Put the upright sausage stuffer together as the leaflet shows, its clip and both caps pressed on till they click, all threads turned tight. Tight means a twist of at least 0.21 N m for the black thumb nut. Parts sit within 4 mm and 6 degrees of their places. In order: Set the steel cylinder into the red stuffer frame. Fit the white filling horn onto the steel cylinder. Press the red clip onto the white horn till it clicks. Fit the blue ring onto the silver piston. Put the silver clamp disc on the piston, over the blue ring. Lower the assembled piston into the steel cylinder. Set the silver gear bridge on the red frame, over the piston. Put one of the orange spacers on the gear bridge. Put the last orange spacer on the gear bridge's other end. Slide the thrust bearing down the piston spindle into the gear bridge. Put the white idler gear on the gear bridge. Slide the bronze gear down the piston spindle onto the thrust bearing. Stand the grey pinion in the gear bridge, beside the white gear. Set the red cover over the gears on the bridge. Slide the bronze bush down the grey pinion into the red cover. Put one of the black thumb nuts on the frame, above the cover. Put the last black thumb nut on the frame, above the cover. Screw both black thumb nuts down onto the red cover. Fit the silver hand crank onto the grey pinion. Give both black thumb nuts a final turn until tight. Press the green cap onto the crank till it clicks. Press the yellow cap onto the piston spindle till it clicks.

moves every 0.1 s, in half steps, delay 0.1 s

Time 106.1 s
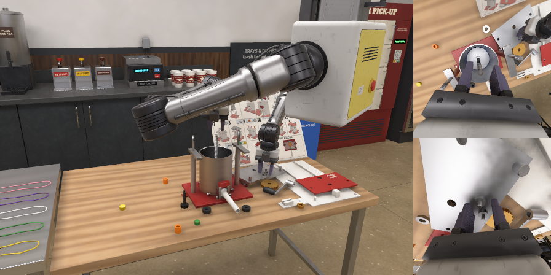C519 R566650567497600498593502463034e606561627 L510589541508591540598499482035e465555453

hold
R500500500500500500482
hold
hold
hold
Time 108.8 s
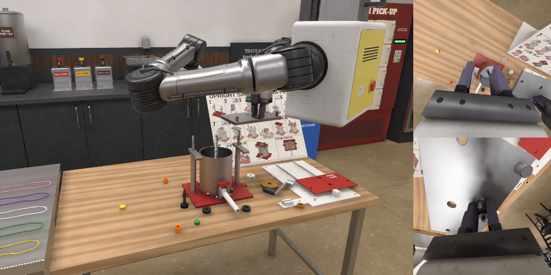C519 R551583558500600499584499445020e588521629 L477556548477591533582500557035e460537459

R439488397501506502500
R440492394501506502500
R440494394501504502500
R441496396501504502500
R444502401501504502500
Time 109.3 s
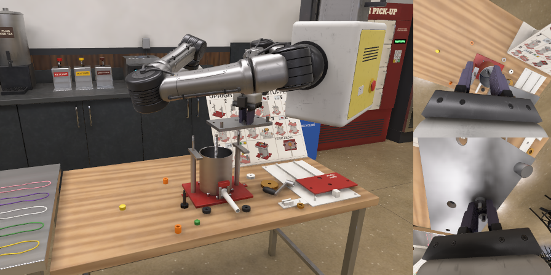C519 R536581530501600499581499441020e559522608 L477556548477591533582500557035e460537459

R450510407
R463512429
R476510456
R488504484
hold
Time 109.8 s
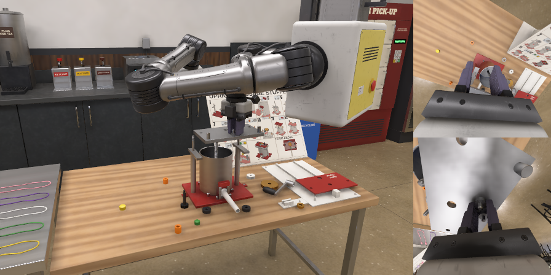C519 R525584508501600499580498439020e545526587 L477556547477591533582500557035e460537459

hold
hold
R498494501504500502500
hold
R497496506
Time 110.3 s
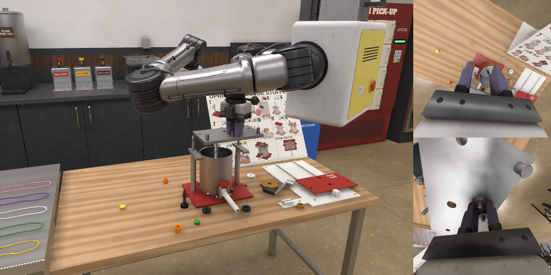C519 R524585508501600500579499439020e544526587 L477556548477591533582500557035e460537459

R495496515
R489496532502500503500
R481498551
R478500564505500504500e524492541
R477500567e526486545
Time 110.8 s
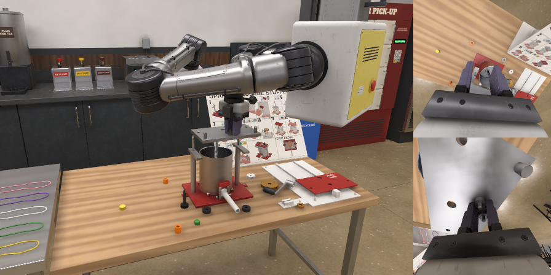C519 R522586516500600500580500440020e548526594 L477556548477591533582500557035e460537459

R481502555e521492532
R487506538e514500520
R492508518e507496512
R497512506e501504502
R498508501502500503500e500504500
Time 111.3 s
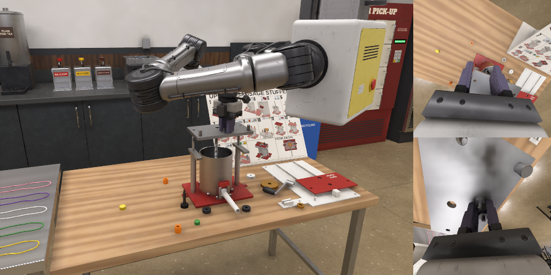C519 R518588526499600501580502440020e552526599 L477556548477591533582500557035e460537459

R497506499e499500498
R498512501e499504498
R500514500503500501500e498508497
R501520502e500510500
R502526503e502518499
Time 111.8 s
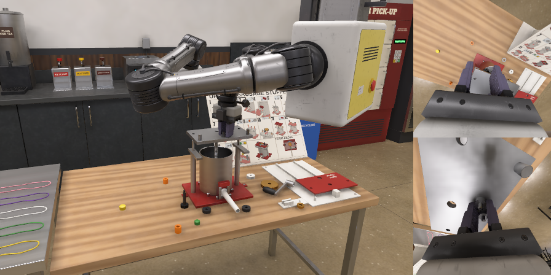C519 R518592526498600502580503440020e552528598 L477556548477591533582500557035e460537459

R502530503e500520496
R502532503e500520496
R505528504e500516496
R505518504e501504502
R506512506e501502502
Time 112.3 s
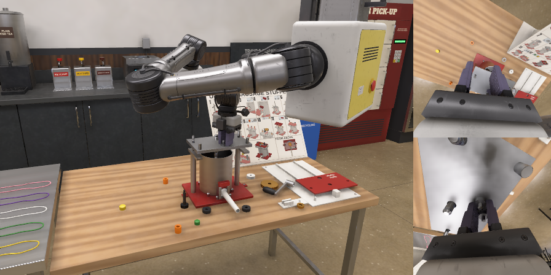C519 R518601526498600502580503440020e552534598 L477556547477591533582500557035e460537459

R508508505e501502502
R509506507e501500502
R509510507e504508502
R509508507e501502502
R509504507
